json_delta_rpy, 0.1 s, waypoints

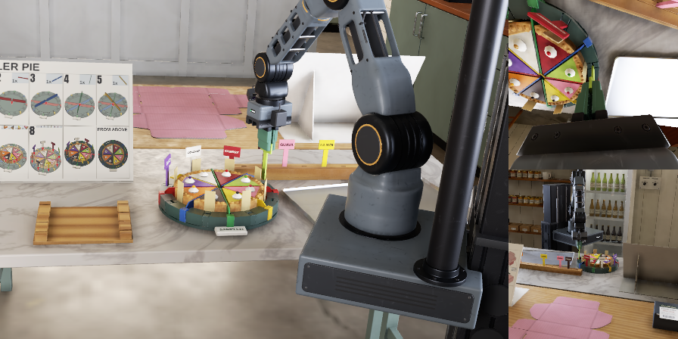R 364 -305 139, 0 0 -100, -64 -77 0, 3. Base. Camera 0 1353 721, 21 -91 -36, -96 -26 8

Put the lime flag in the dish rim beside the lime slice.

{"arm": {"position": {"x": -0.1, "y": 0.2, "z": -0.8}, "rotation": {"roll": 0.2, "pitch": -0.1, "yaw": -0.1}, "grip": 0.00}, "base": {"forward": 0.1, "left": 0.0, "turn_left": 0.0}}
